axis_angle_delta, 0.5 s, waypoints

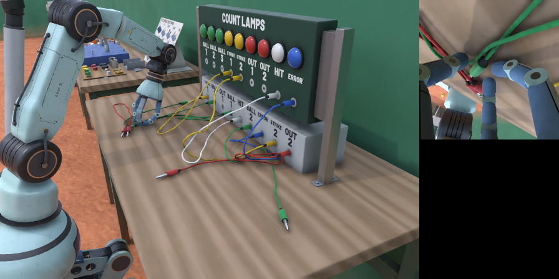R 331 195 17, -42 -11 -90, 36 -93 -5, 27, tips 0 -36 146, 11 6 145, -14 8 147. Base. Camera 113 -923 473, 35 83 -43, 91 -41 -3

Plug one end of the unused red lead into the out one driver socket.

position: 0.0 0.0 -0.2; gripper: 2.3; thumb: 0.0 0.5 0.0; index: -0.3 -0.1 0.1; middle: 0.4 -0.3 0.0
base: 0.0 0.0 0.0
